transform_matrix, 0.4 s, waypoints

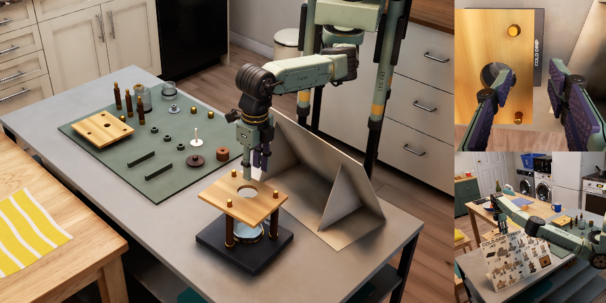R 886 -73 1003, 0 1 -100, -95 31 1, 44. Base. Camera 1906 274 1828, -75 -31 -58, -37 93 -1
matrix: -0.309 -0.951 -0.003 0.886 -0.951 0.309 0.006 -0.073 -0.004 0.005 -1.000 1.003; gripper: 0.044
base: 0.000 0.000 0.000

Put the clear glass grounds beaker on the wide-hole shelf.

matrix: -0.340 -0.940 -0.005 0.793 -0.940 0.340 0.001 -0.184 0.001 0.005 -1.000 1.020; gripper: 0.066
